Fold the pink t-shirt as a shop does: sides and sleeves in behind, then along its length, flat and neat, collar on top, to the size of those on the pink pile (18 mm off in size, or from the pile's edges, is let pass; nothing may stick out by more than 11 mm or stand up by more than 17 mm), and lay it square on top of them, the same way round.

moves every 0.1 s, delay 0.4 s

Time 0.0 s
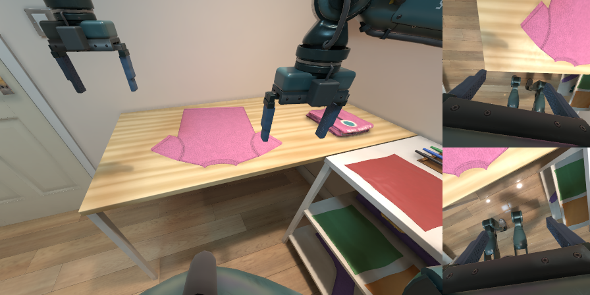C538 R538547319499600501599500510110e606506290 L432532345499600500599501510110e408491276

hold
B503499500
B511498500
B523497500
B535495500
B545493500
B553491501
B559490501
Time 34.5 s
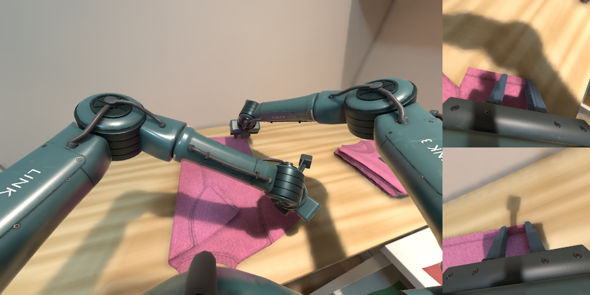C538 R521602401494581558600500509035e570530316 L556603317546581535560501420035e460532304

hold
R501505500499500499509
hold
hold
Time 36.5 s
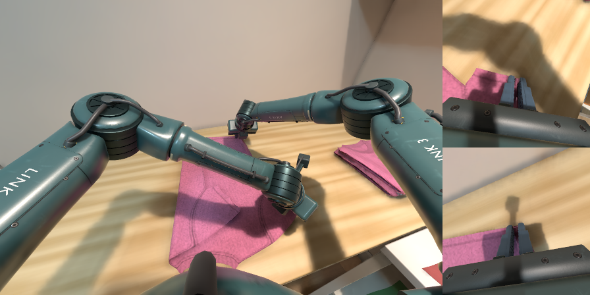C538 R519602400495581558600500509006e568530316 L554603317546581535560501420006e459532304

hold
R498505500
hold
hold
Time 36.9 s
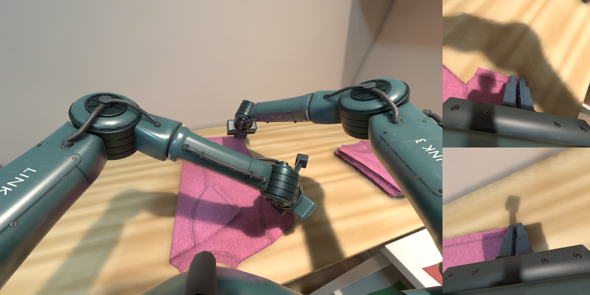C538 R518602400495581558600500509005e567530316 L554603317547581535559500420004e458532304

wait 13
R499503499499499499500 L495500500
R498502499 L492495500499500501500
R497499499499500499500 L489489500499500501500
R496497499500500499500 L488485499
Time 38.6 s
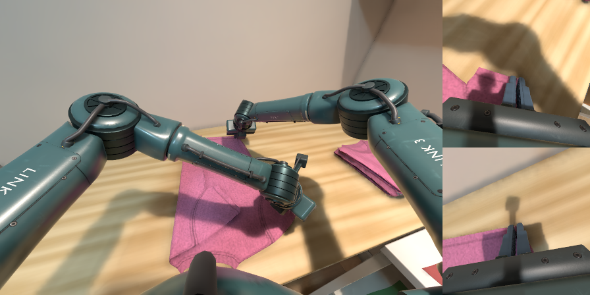C538 R518602400495582558600500509005e567531316 L553603317547581535559500420004e458532304

R496495500500499498495 L486483498
R496493500500499498500 L485482498499500501500
R496493500500500497500 L484482499
R496493500500500496500 L484483499500501500500
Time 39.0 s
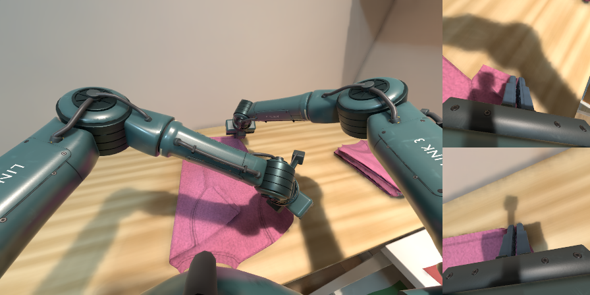C538 R517602400496582557600499509005e566530316 L550600316546582534559500420004e455530304

R495494500500500496500 L484483499501502499500e482485497
R495494500500500496500 L484484498e481487497
R495495500501500496500 L483484498500501499500e481488496
R495495500501500496500 L483484498500502499500e479490496
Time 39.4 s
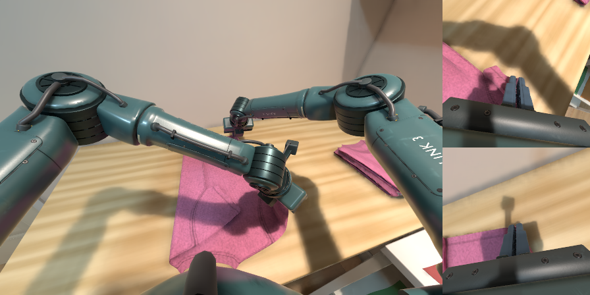C538 R515599400498582557599495510003e564529316 L543592316545583533559500420004e448525304

R495495499501500495500 L483483498501503499500
R495495500500500494500 L484484498501504500500
R495496500500500494500 L484485499500504500500
R496497500501500495500 L485486499500503499500
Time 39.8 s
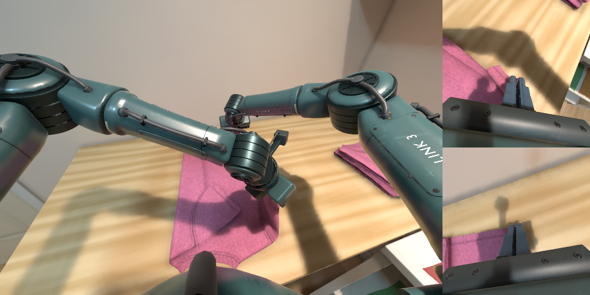C538 R513597399503582558599489510003e560528316 L536585315547582533558500418004e440520303

R496497500501500496500 L488488499500503499500
R497498500500500497500 L491492498
R498500500500500498500e498504500 L495496499500501500500
hold
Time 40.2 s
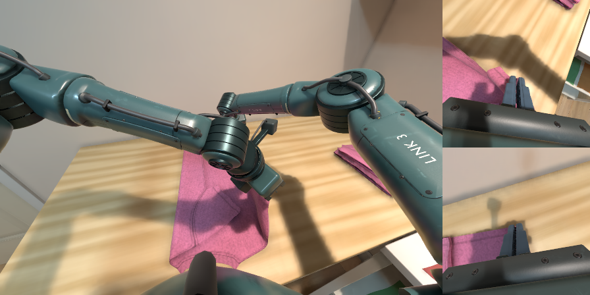C538 R511595399510581558598481510003e555527316 L529578314550581531553500415004e430516301

R501500500 L501500500
hold
hold
hold
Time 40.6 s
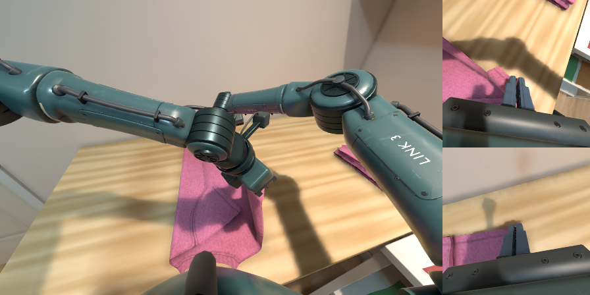C538 R510594399513580558597477510003e553527316 L526575313551581530551500414004e425515299

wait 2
R498500500500500499500 L496501499500501500500
R496500500500500497500 L491502499501503499500
R495500500501500496500 L487503499501504498500
R494500500501500496500 L485504499501504498500
R494500499501500495500 L484506498501505499500
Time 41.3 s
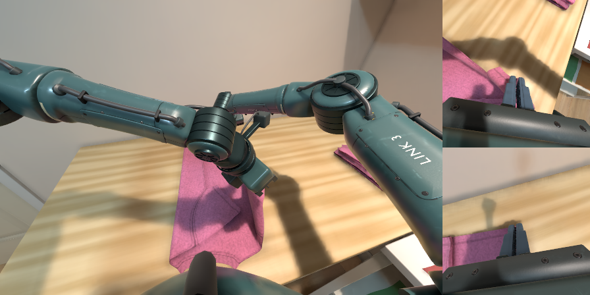C538 R510594399513580558597477510003e553528316 L526575313551581530551500414004e425515299

R494500499501500495500 L483508497501505499500e480504493
R494501500501500495500 L484510497500505499500
R495502500500500496500 L485511498500505499500
R496503500500500496500e492509500 L485513498501505498500
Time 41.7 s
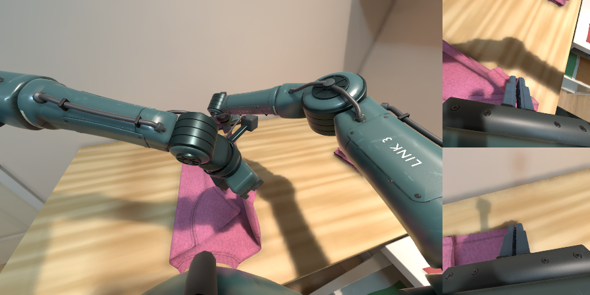C538 R508594399517579559596472509003e549528315 L520577313554579528546500411004e418517297

R497503501501500496500e495511500 L486514498501505498500
R497504500501500496500e492509500 L486516498500505499500
R497503500501500496500 L486515498500505499500
R496503500500500497500 L486514497501505498500
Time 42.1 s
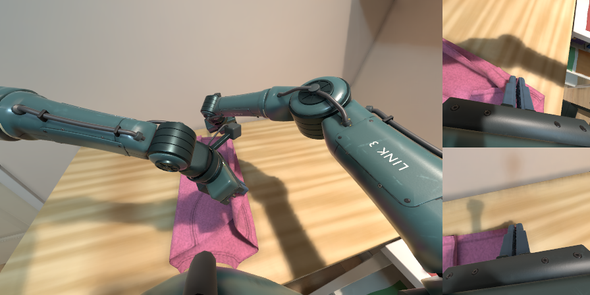C538 R506594399522577560593466509003e544530315 L514581312558578524539500408004e410520295

R496503500500500497500 L486513498501505498500
R497503500500500497500 L485514498501505498500
R497503500501500497500 L486513498501505498500
R497503500501500497500e493508499 L486512498500505499500
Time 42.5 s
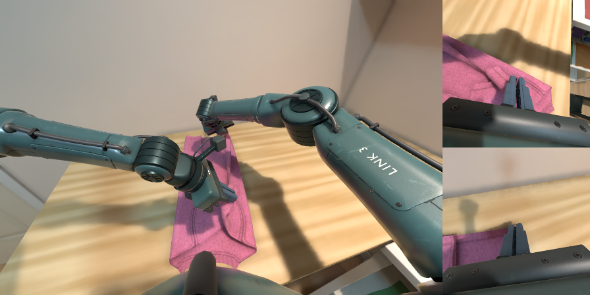C538 R504596399527575560591460509003e541534315 L507588310561576520531500405004e403525292

R497503500e496510500 L487510499500505499500
R497503500500500498500 L489508500500504500500
L492506500500503500500
L496504500500502500500
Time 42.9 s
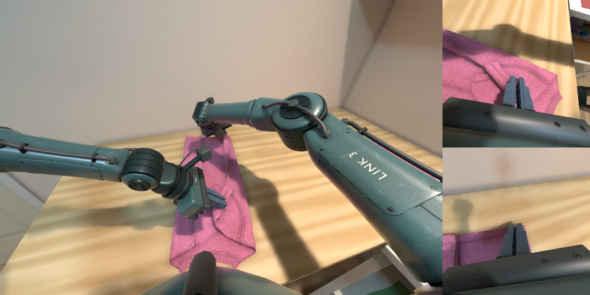C538 R503597399530574561590456508003e537536314 L501593309565574516524500403004e396530288

hold
R500500500 L500500499
hold
hold
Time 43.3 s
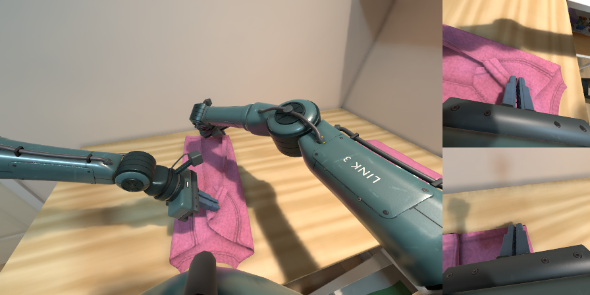C538 R502598399532573561589454508003e535539313 L497596309566574512518500402004e392532285

hold
hold
hold
hold
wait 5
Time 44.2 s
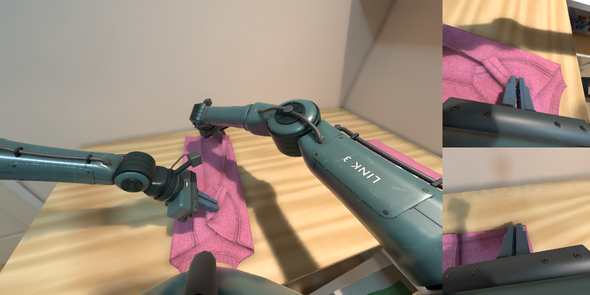C538 R502598399532573561589455508003e535539313 L497596309566574512518500402004e392532285

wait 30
R500500500500500500510 L499500500500500500503
R499500500500500500507 L499499500500500500508
R499499500 L499499500
R499499499500500500504 L498499500500500500508
R499499499 L498499500
R499500500500500500512 L498499500500500500508
R498500500 L499498500
R498500500500500500504 L499498500500500500505
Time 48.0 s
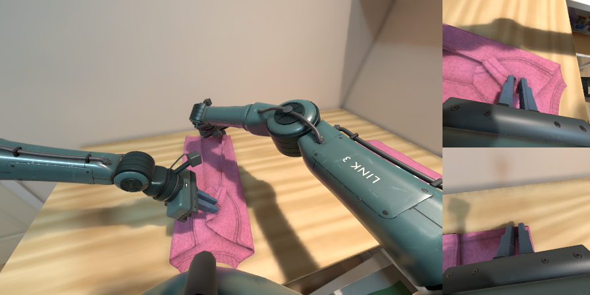C538 R502598399532573561589455508010e535539313 L497596309566574512518500402012e392532284

L499499500
R499499500 L499500500
L499500500
hold
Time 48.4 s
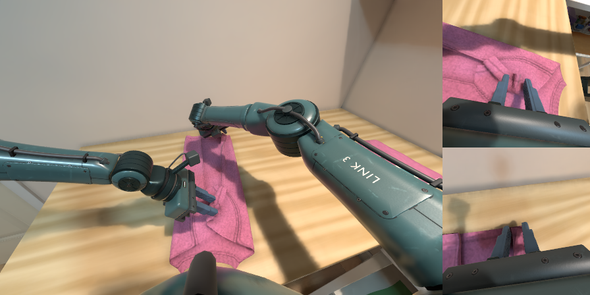C538 R501598399532573561589455508023e535539313 L496596309566574512518500402028e391532284

hold
hold
R500501500499500502503 L501497500499498503500
R500501499499500505506 L503495501499496505500
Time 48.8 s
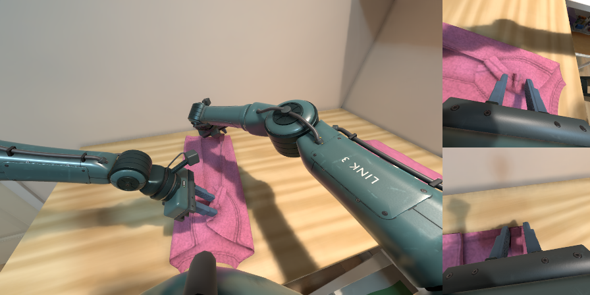C538 R501598399532573561589455508027e534539313 L495595309566574512518500402033e390532283

R501501500499500507500 L505493501498495506500e515484509
R501501500499500509503 L506493502498493508500
R501502500499500509500 L508495503498493509500
R501501500499500508500 L509497502497494509500
R501501500499500506500 L510499503496494510500
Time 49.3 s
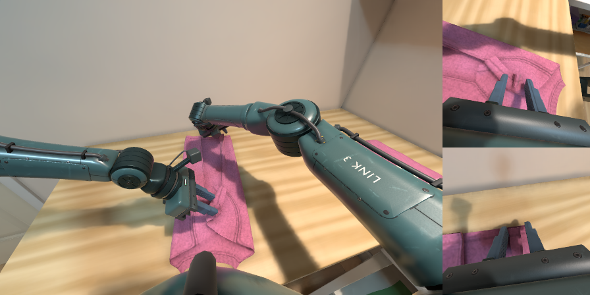C538 R501598398529574560590458509033e536538314 L496594309563577513521500402033e392529285

R500501500500500505500 L512500502496495510500
R501501500500500505500 L513501503496496510500
R500500500500500505503 L514502504496496510500
R500500500499500505500 L516503504496495510500
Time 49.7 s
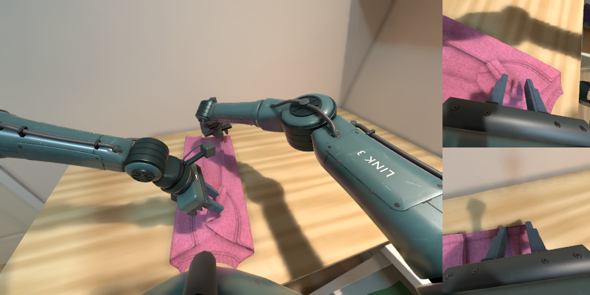C538 R501598398520578559595469509036e542537315 L499592310552584516530500405033e400522290

R500501500499500505500 L516504503497495510500
R500501500500500504500 L514504503497497508500
L511503502498498506500
R500500500500500501500 L506502501
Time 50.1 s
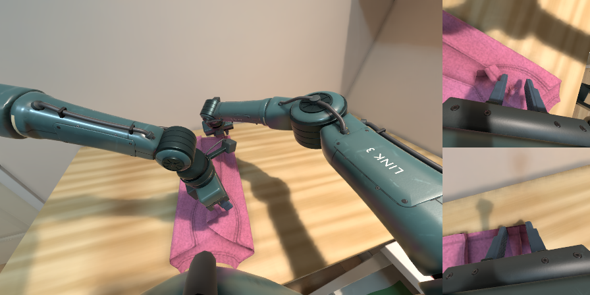C538 R501599398514580559597476509039e546536316 L504592311537592514537499407033e414518296

hold
hold
hold
R500501500500500501500 L500504500499499502500
